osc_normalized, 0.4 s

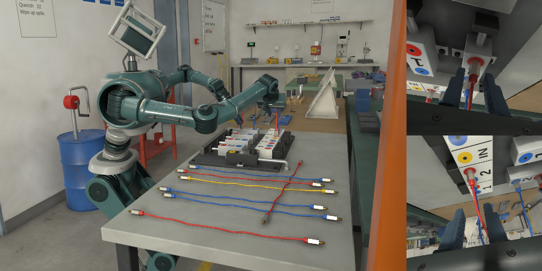R 615 74 166, 18 70 -70, -97 25 0, 28. L 464 270 88, 54 -11 -83, 25 97 3, 28. Base. Camera 493 -1412 469, -12 96 -26, 99 12 -3

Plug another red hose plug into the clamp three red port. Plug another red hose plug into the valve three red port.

[0.042, -0.153, -0.047, -0.250, -0.157, 0.183, 0.49, -0.111, -0.029, 0.168, 0.012, 0.049, -0.001, 0.49, 0.000, 0.000, 0.000]
